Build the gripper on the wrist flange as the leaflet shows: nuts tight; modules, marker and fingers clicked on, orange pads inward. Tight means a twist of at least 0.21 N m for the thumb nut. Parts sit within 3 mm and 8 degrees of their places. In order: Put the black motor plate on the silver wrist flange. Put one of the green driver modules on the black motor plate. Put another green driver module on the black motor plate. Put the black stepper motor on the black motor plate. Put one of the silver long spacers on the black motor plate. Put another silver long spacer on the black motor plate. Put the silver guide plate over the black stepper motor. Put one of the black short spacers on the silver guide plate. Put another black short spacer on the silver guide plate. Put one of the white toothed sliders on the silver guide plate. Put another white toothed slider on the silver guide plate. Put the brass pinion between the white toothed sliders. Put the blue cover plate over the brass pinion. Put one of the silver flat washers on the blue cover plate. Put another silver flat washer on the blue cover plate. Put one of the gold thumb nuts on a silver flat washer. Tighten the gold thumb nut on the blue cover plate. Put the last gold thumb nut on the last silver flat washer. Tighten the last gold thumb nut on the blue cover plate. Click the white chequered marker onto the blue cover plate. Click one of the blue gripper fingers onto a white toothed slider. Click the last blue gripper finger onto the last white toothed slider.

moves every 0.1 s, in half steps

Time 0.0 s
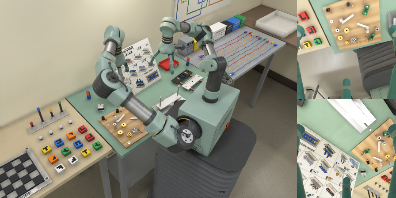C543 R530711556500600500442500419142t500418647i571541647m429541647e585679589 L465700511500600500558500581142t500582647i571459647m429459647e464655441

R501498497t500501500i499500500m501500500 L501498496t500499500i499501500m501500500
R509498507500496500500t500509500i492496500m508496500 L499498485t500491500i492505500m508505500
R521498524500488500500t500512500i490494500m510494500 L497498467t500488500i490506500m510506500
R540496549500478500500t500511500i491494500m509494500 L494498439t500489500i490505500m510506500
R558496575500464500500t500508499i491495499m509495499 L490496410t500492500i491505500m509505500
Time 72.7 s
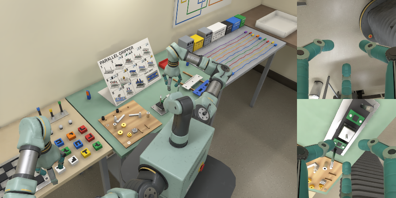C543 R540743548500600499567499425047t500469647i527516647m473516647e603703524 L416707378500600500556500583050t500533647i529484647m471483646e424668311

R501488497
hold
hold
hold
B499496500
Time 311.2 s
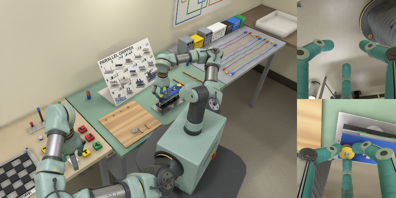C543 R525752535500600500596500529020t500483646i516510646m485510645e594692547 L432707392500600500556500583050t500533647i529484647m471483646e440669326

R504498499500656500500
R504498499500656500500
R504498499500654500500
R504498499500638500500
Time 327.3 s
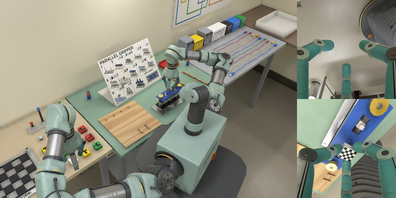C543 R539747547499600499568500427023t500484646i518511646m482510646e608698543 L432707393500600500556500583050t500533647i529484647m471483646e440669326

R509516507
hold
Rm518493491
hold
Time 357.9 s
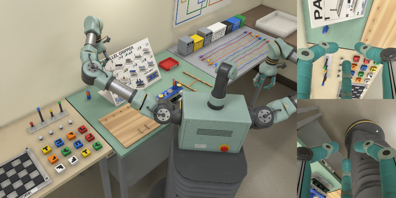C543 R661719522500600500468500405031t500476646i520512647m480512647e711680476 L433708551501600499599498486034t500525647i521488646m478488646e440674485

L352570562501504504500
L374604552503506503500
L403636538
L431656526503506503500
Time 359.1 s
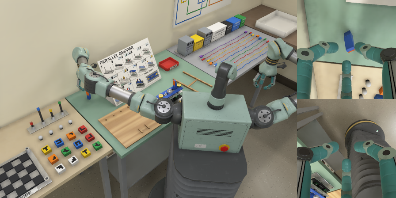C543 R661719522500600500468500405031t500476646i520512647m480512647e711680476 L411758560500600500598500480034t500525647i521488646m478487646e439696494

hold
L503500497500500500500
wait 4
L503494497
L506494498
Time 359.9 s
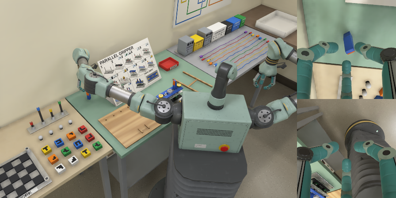C543 R661719522500600500468500405031t500476646i520512647m480512647e711680476 L411759559500600500598500480034t500525647i521488646m478487646e438697494

hold
hold
hold
hold
L502518495500504500500
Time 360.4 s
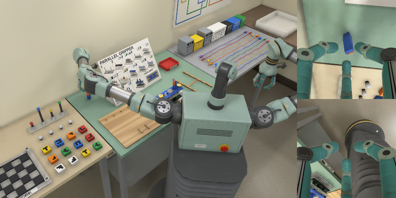C543 R661719522500600500468500405031t500476646i520512647m480512647e711680476 L411759560500600500598500480034t500525647i521488646m478487646e438697494

L502540493500506500500
L502566493500508500500
L502578493
L502574495500506500500
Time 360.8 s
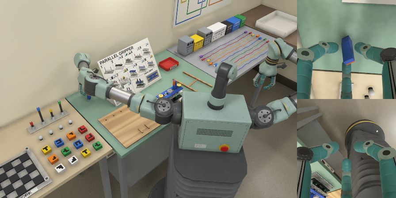C543 R661719522500600500468500405031t500476646i520512647m480512647e711680476 L411768559500600500597500477034t500525647i521488646m478487646e438700494

L502560495
L501538497
hold
hold
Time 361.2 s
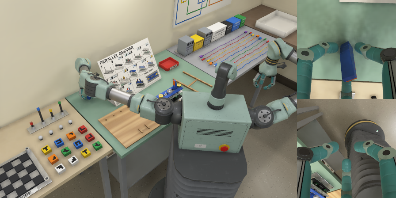C543 R661719522500600500468500405031t500476646i520512647m480512647e711680476 L411775559500600500597500476034t500525647i521488646m478487646e438703495

hold
hold
Lt500495500i497502500m503502500
Lm504502500
Lt500494500i497502500
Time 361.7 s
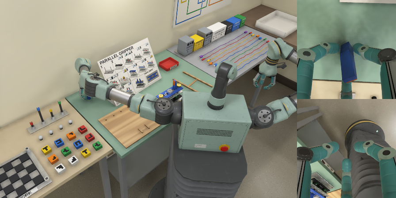C543 R661719522500600500468500405031t500476646i520512647m480512647e711680476 L411775559500600500597500476027t500521647i519489646m481489646e438703495

Lt500495500i496502500m504502500
Lt500495500m504502500
Lt500495500i496502500m504502500
Lt500495500i496502500m504502500
Lt500499500i499500500m501501500
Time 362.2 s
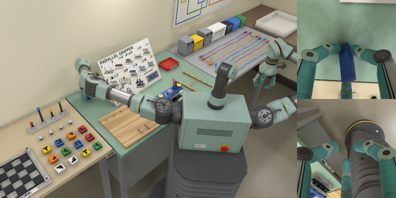C543 R661719522500600500468500405031t500476646i520512647m480512647e711680476 L411775559500600500597500476019t500515647i516491647m484491647e438703495

Lt500495497i494504497m507504497
Lt500490494i488508493m513508492
Lt500487493i484510491m517510490
Li484509491m515509491
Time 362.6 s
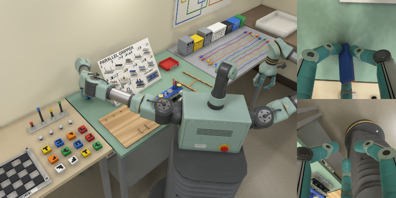C543 R661719522500600500468500405031t500476646i520512647m480512647e711680476 L411775559500600500597500476015t500513646i515492646m486492646e438703495

L503496497
Li485508491
hold
hold
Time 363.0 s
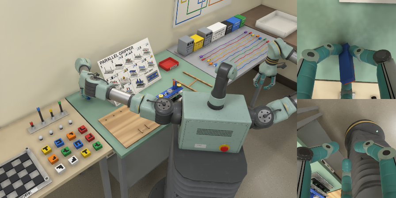C543 R661719522500600500468500405031t500476646i520512647m480512647e711680476 L412775559500600500597500476015t500513646i515492646m486492646e438703495

L498474501
L495450504500496500500
L493412509500484500500
L493380509500466500500
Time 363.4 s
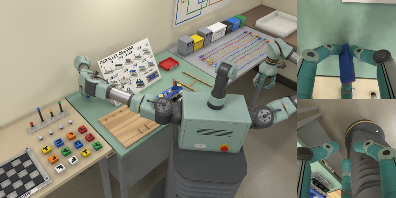C543 R661719522500600500468500405031t500476646i520512647m480512647e711680476 L411770559500600500597500477015t500513646i515492646m486492646e438701495

L497348503500446500500
L507328491500430500500
L534328465500420500500
L561342437500416500500
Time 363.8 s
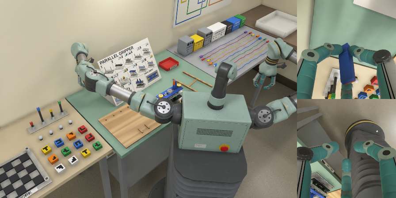C543 R661719522500600500468500405031t500476646i520512647m480512647e711680476 L411747559500600500600500507015t500513646i515492646m486492646e439692494

L587384409498418501500i485507492m515507492
L604424392498420501500
L626460387498420501500
L646482390500418500500
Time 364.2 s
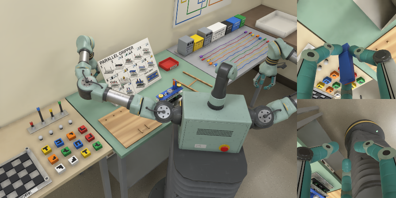C543 R661719522500600500468500405031t500476646i520512647m480512647e711680476 L425732546500600500588500547015t500513646i514492646m486492646e433694479

L662492406500416500500
L672496423500418500500
L673498444497420499500
L673498461497424499500
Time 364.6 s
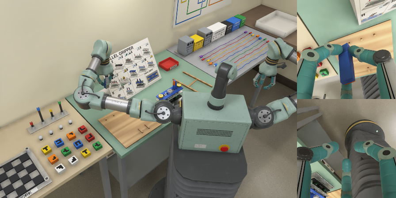C543 R661719522500600500468500405031t500476646i520512647m480512647e711680476 L449731534499600501561500579015t500513646i514492646m486492646e431700472

L670500477497426499500
L673500491499424498500e522456571
L678500500499424496500e533460596
L684500511501422496500e548464621
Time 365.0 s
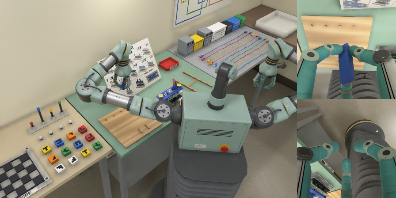C543 R661719522500600500468500405031t500476646i520512647m480512647e711680476 L474731533498600501526500597015t500513646i514492646m486492646e434694480

L689502515499420496500
L694504522501418496500
L696506523499416496500i484506492
L692514522501418496500
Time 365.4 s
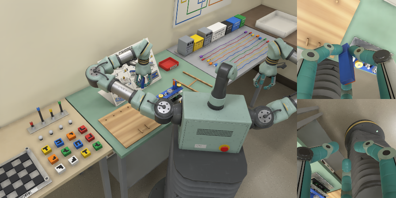C543 R661720522500600500468500405031t500476646i520512647m480512647e711680476 L501731537498600501485499599015t500513646i514492646m486492646e444689501

L683524521499420496500
L658540517499428496500
L630552514499438496500
L590558509501452496500
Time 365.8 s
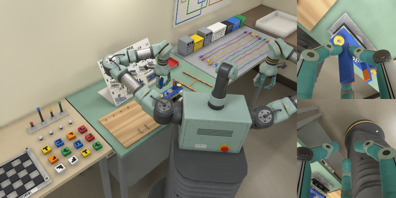C543 R662720522500600500468500405031t500476646i520512647m480512647e711680476 L524735540499600500452499588015t500513646i514491646m486492646e460690522

L554558504501464497500
L528544501501476497500t500490495m516507491
hold
hold
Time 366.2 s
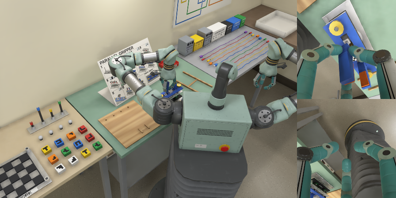C543 R661720522500600500468500405031t500476646i520512647m480512647e711680476 L533744541500600500435500576015t500513646i514491646m486492646e465696528

hold
hold
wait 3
L495500498
hold
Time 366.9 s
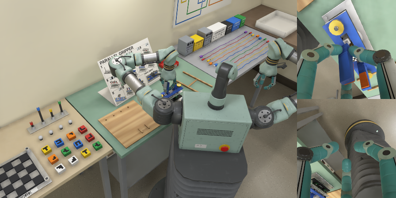C543 R662720522500600500468500405031t500476646i520512647m480512647e711680476 L533744541500600500435500576015t500513646i514491646m486492646e465696528

L495500498
hold
Li484507491m517506491
hold
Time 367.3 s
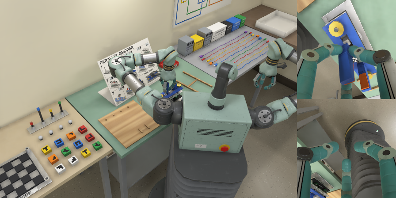C543 R661720522500600500468500405031t500476646i520512647m480512647e711680476 L533744541500600500435500576015t500513646i514491646m486492646e465696527

hold
L497498499500502500500
L496502501499506498500
L494506502499508496500
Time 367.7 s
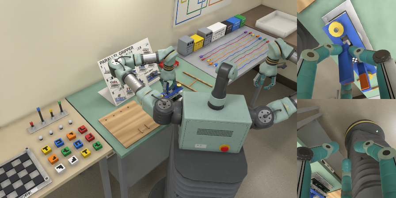C543 R662720522500600500468500405031t500476646i520512647m480512647e711680476 L533744542500600500435500576015t500513646i515491646m486491646e465696527

L494510502
L496512501
L497514499
L499514498
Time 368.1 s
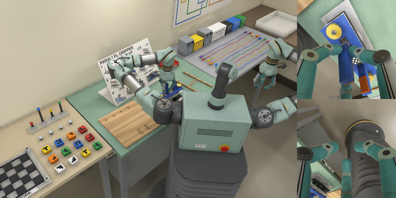C543 R661720522500600500468500405031t500476646i520512647m480512647e711680476 L532746542502600500437501578015t500513646i515491646m486491646e464698527

L499514498
L499514498
L499514498
L499514498
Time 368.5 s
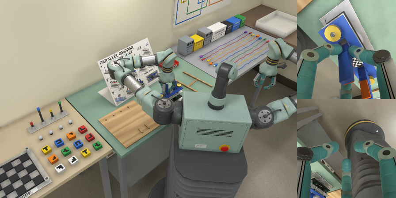C543 R661720522500600500468500405031t500476646i520512647m480512647e711680476 L532749542502600500438501578015t500513646i515491646m486491646e464699527

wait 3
L499498498
hold
Lt500491496i483506491
hold
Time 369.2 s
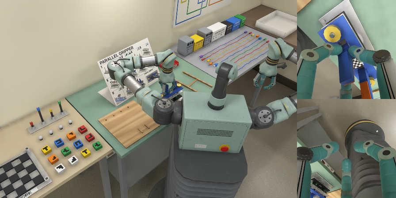C543 R661720522500600500468500405031t500476646i520512647m480512647e711680476 L532749542502600500437501578015t500513646i515491645m486491646e464700527

hold
L499498498
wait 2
Lt500492496i484506492m515506492
Lt500496498i493502497m507503497
Lt500501500i501500500m499500500
Lt500502500i501499500m499499500
Lt500503500i502499500m498499500
Lt500504500i503498500m497498500
Lt500509500i506496500m494496500
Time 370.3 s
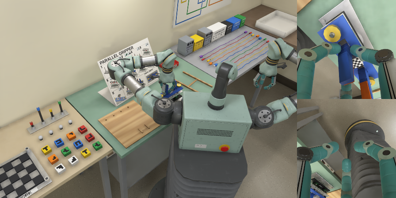C543 R661720522500600500468500405031t500476646i520512647m480512647e711680476 L532749542502600500438501578022t500517646i518490646m483490646e464700527

Li506496500
Li503498501m497499501
Lt500503501i500500501
hold
L499486498
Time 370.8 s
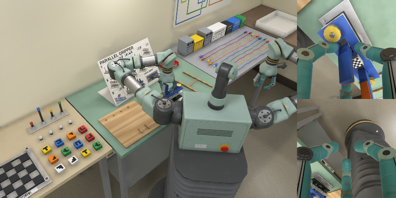C543 R661720522500600500468500405031t500476646i520512647m480512647e711680476 L532749542502600500438501578033t500525647i522487647m479488647e464700527

L499470496
L499440498
L499410498
L499380496
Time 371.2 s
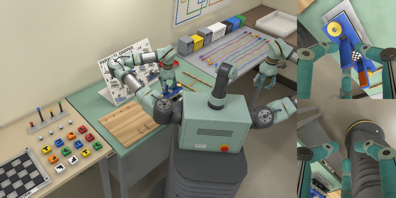C543 R661720522500600500468500405031t500476646i520512647m480512647e711680476 L532741542502600500438501578033t500525647i521488647m479488647e464696527

L497354492
L495350474
L492358452
L490390429
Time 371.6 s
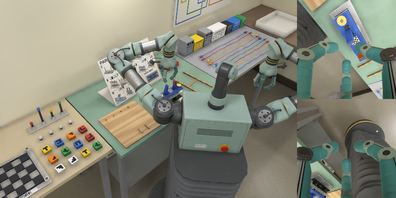C543 R662720522500600500468500405031t500476646i520512647m480512647e711680476 L532720539502600500437501578033t500525647i521488647m479488647e465683524

L488422415
L486454418
L488474430
L491486450
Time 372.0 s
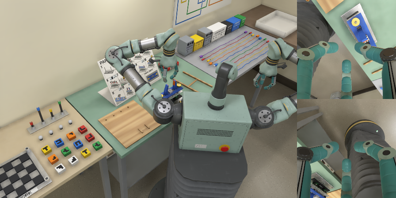C543 R662720522500600500468500405031t500476646i520512647m480512647e711680476 L531712528502600500438501578033t500525647i521488647m479488647e464677521

hold
hold
hold
hold
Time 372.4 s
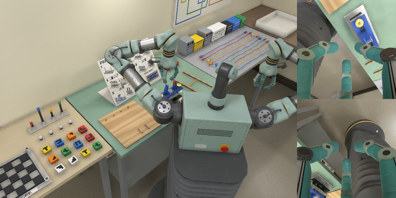C543 R661720522500600500468500405031t500476646i520512647m480512647e711680476 L530712525502600500437501578033t500525647i521488647m479488647e464677521

hold
hold
hold
hold
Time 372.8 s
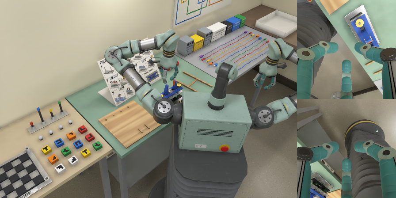C543 R661720522500600500468500405031t500476646i520512647m480512647e711680476 L530712525502600500437501578033t500525647i521488647m479488647e464677521

hold
hold
hold
hold
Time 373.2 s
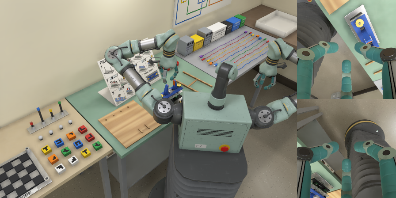C543 R661720522500600500468500405031t500476646i520512647m480512647e711680476 L530712525502600500437501578033t500525647i521488647m479488647e464677521

done
